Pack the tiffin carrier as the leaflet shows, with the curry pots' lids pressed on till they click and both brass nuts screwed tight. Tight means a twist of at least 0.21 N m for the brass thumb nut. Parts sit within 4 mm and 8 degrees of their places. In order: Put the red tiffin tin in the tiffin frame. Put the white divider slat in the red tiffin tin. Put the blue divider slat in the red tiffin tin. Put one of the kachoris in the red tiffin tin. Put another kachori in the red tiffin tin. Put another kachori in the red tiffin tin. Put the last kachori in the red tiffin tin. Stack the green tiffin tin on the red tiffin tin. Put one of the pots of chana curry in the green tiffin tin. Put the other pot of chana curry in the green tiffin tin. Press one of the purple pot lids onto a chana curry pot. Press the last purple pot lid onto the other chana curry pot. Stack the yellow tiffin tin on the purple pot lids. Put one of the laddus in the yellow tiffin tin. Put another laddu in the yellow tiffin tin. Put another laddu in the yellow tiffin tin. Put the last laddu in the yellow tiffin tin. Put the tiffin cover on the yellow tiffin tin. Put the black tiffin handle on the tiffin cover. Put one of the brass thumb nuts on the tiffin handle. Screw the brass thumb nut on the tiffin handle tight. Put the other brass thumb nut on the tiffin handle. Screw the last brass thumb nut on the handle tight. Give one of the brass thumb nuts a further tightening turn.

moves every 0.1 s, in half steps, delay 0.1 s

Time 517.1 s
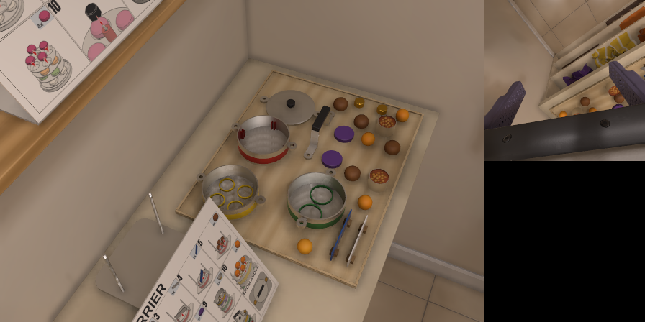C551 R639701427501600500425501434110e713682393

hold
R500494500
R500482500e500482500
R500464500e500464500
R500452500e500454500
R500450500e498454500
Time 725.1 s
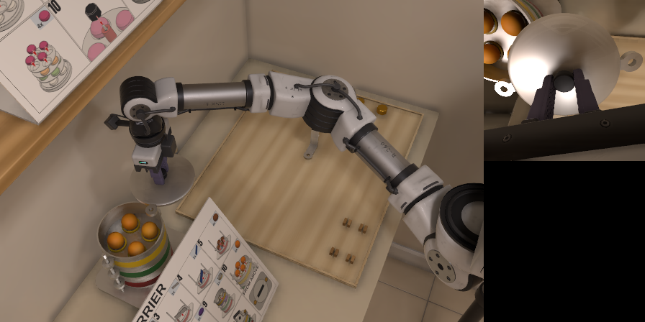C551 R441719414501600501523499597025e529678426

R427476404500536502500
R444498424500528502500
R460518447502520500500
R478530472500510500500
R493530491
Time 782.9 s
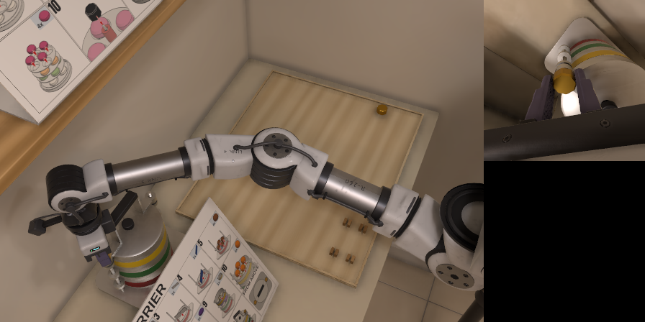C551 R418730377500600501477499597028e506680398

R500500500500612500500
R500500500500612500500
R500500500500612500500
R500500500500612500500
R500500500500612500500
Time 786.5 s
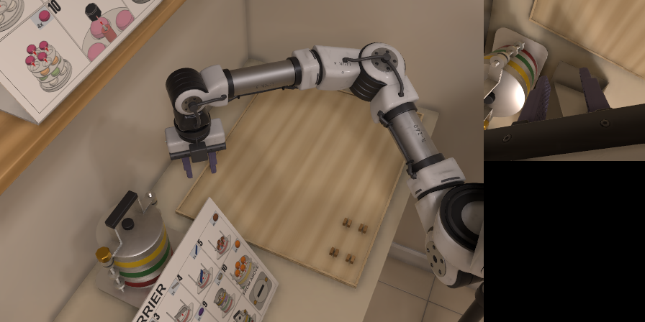C551 R473716421500600501595500532040e565670442

R602530584500450500500
R602530582500448498500
R602530580500448498500
R602530582500450500500
R602530582500450500500
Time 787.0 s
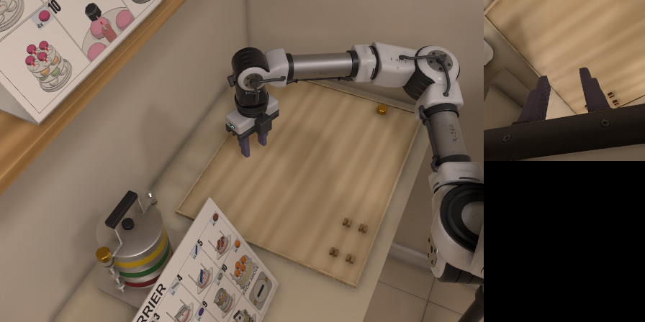C551 R501724443500600500569500572040e594679446

R602528582500448498500
R602528582500448498500
R600530582500448500500
R602530582500448500500
R602530582500448500500
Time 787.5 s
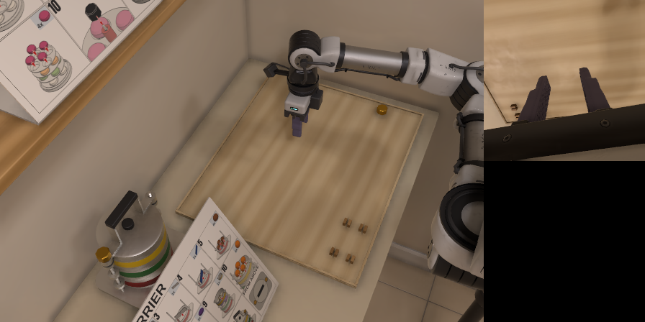C551 R529732466500600500528500596040e618688442

R600530582500448500500
R600528582502448500500
R602528582502448498500
R602530582502448498500
R600530582500448500500
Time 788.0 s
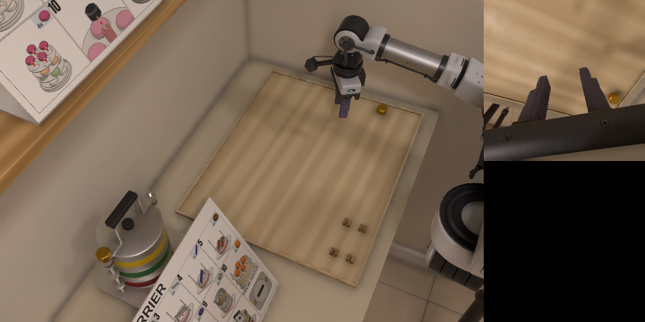C551 R556740488501600500480500598040e631694436

R600528582500450500500
R600528582500450500500
R596532577502450500500
R574548560502462500500
R545562537502476498500
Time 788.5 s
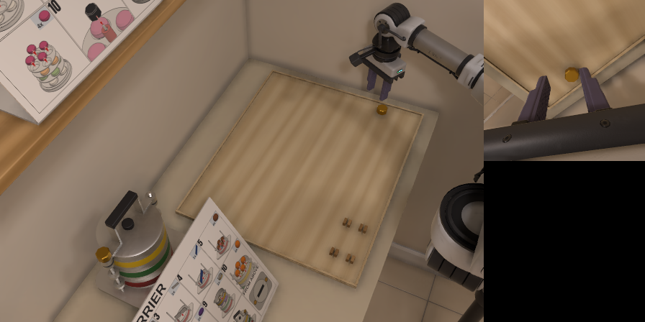C551 R583748509500600499438501579040e634698434

R519558517502488498500
R504540504
R498522500
R498506500500500500500
hold
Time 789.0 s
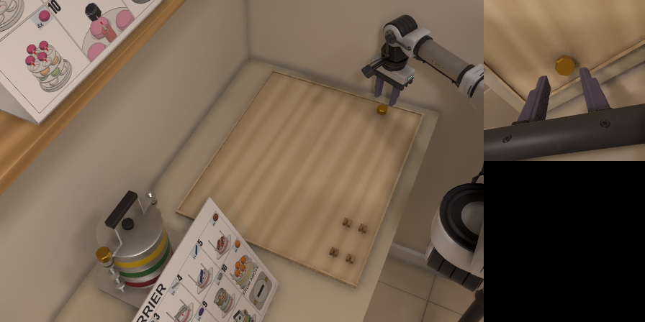C551 R587759512501600500433501574040e633702434

hold
R498516500
R498534500500502500500e498528498
R498544500e498530498
R498542500
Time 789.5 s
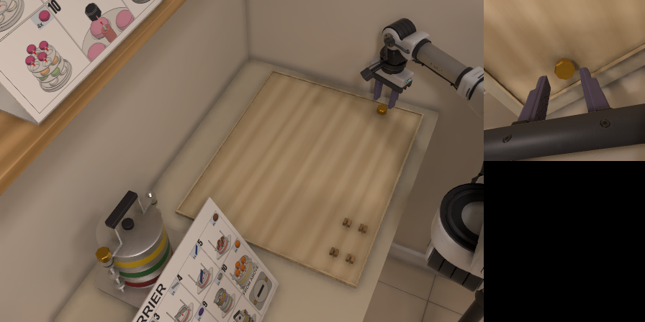C551 R587764512501600500433501574040e633706434

R500530500
R500518500
R500510500
R500504500
hold
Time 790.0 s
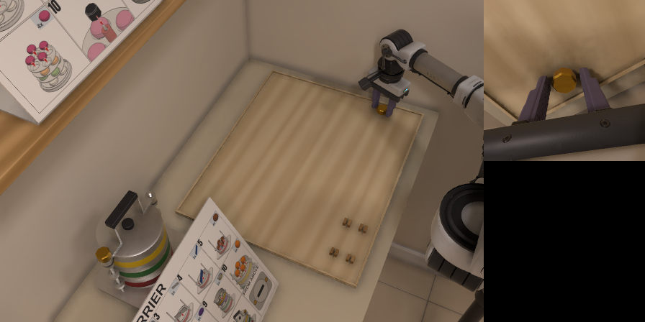C551 R586770512501600500433501574040e633708434

hold
R500500500502502500460
hold
R500500500500500500500
hold
hold
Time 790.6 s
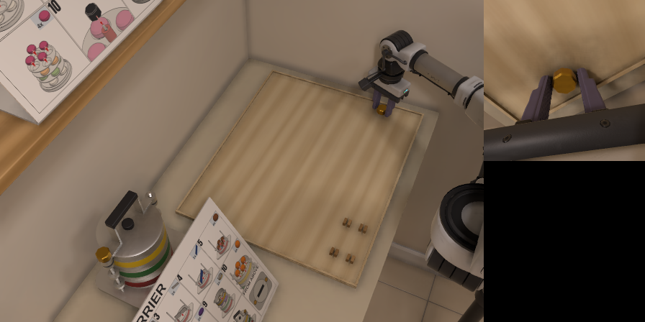C551 R587770512501600500433500575028e633708434

hold
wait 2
R500480500
R496460498500498500500
R475444484500492500500
R450440466500482500500
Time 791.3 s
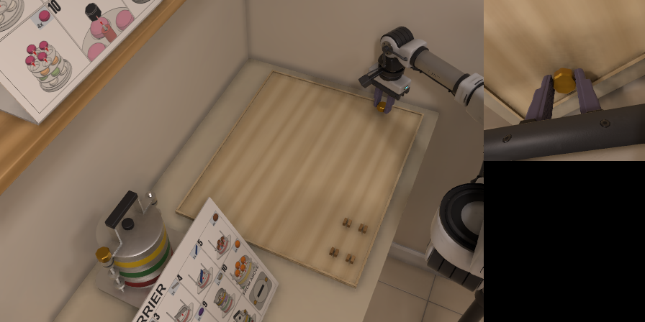C551 R586765512501600501433500574028e633705434

R422448448500472500500
R404460437498466500500
R395468432498464500500
R393468432498464500500
R393468430500464500500
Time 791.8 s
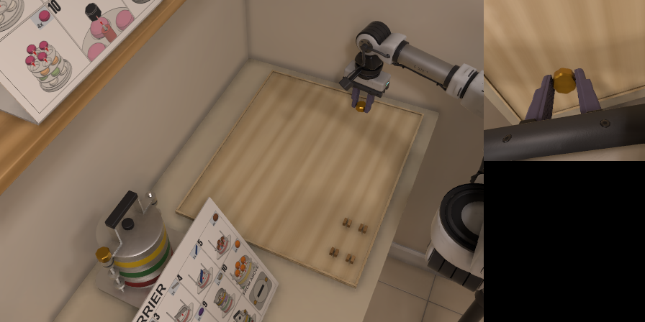C551 R562753496501600501415501552028e629699437

R393468430500462502500e458494521
R395468432500462500500
R397470432498464500500
R395470432498464500500
R395470432500464500500
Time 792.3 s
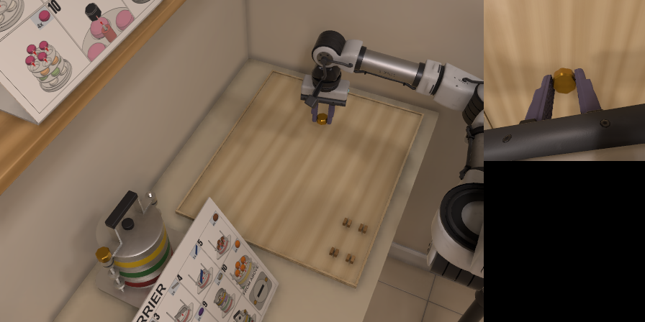C551 R534744478501600501402501520028e615695443

R395468432500464500500
R395468430500462502500
R395468432500462502500
R395468432500464500500
R395468432500464500500
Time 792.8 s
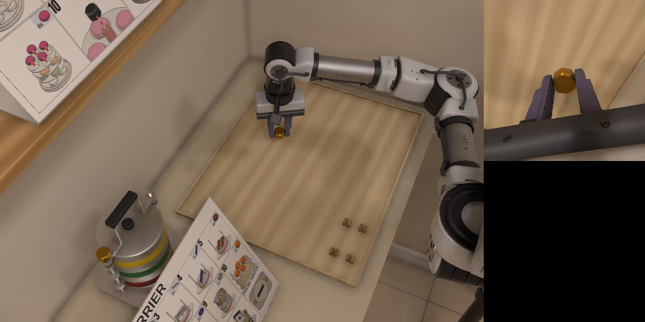C551 R505736459501600501401501485028e591689448

R395470432500464500500
R395468432500464500500
R395468432500462502500
R395468430500462502500
R395470430500464500500e392464464
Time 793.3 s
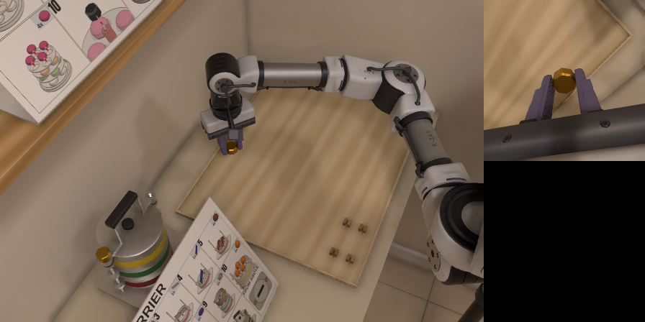C551 R476727441501600501412501452028e563684445

R395468432500464500500e397464456
R395466432500464502500e396474448
R395468432500464502500
R399474434500464502500
R418494446502470502500
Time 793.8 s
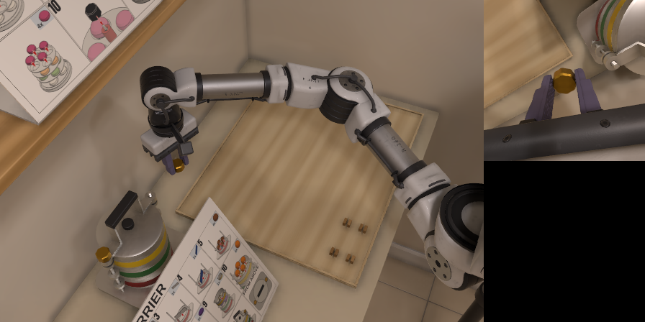C551 R448718422501600501434501425028e533677430

R443516464502480500500
R469528484500490500500
R490530495
R500520500
hold
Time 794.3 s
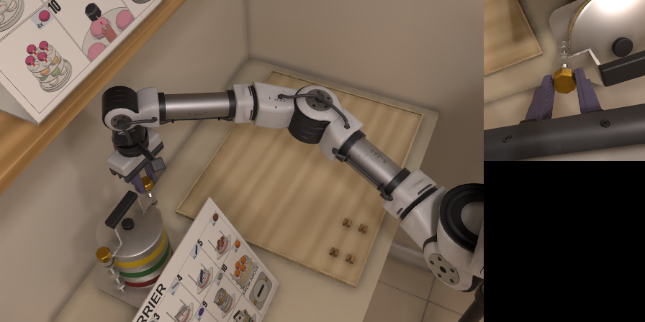C551 R437723415501600501444501417028e526680424

hold
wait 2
R500504500
R500506500
R500508500
R500510500
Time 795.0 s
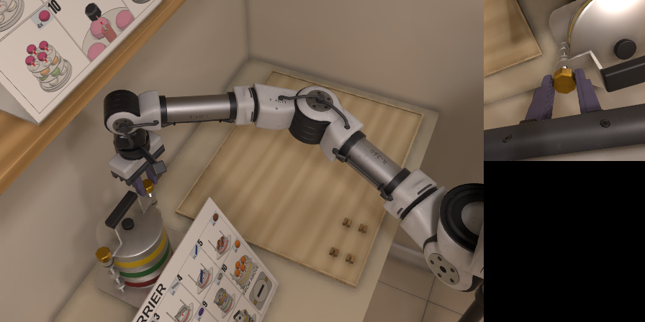C551 R437724415500600501444501417028e526681425

R500510500
R500510502
R500508502
R500508500
R500510500
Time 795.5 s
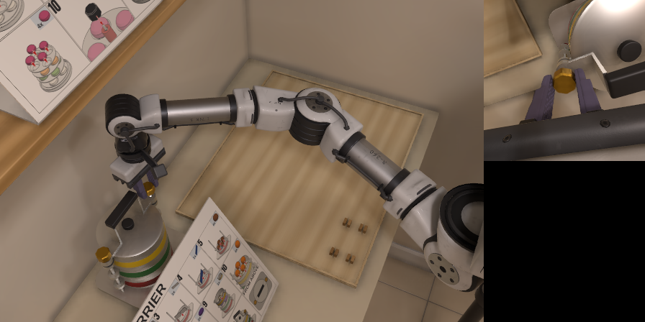C551 R437727415500600501444501417028e526682425

R500510500
R500510500
R500508500
hold
hold
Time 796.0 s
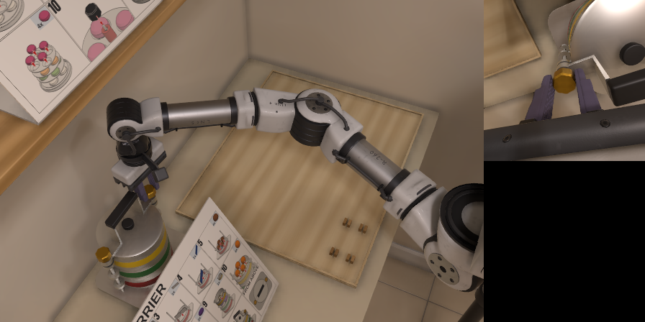C551 R437729415500600501444501417028e526683425

R500504502500538500500
R500504502500578502500
R500504502500600500500
R500504502500608500500
R500504500500612500500
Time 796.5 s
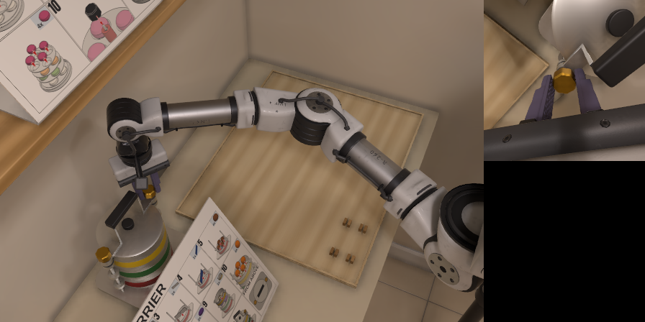C551 R437729415500600501405500470028e527682425

R500502502500612500500
R500502502500612500500
R500502502500614500500
R500502502500614500500
R500502502500612500500
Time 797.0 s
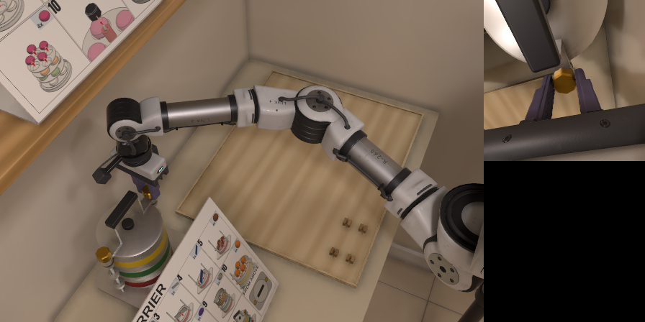C551 R437729415500600501427500568028e527680425

R500502500500612500500
R500502500500612500500
R500502500500612500500
R500502500500612500500
R500502500500612500500
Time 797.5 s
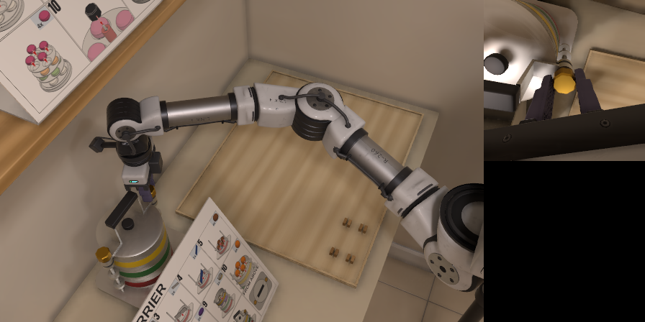C551 R437729415500600501523499597028e527678425

R500502500500612500500
R500502500500612500500
R500502500500612500500e502496500
R500502500500612500500
R500502500500612500500
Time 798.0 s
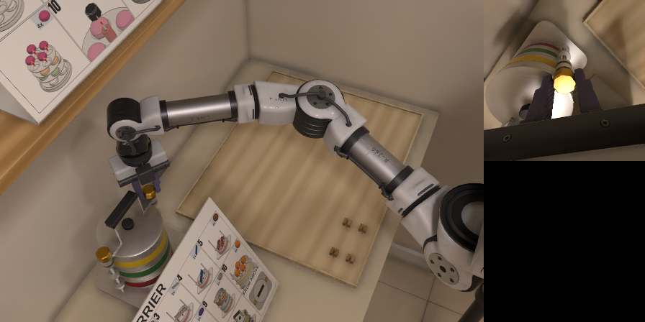C551 R437729415500600501596500529028e527676424

R500502500500612500500
R500502500500610500500
R500502500500604500500
R500500500500590500500
R500500500500554500500
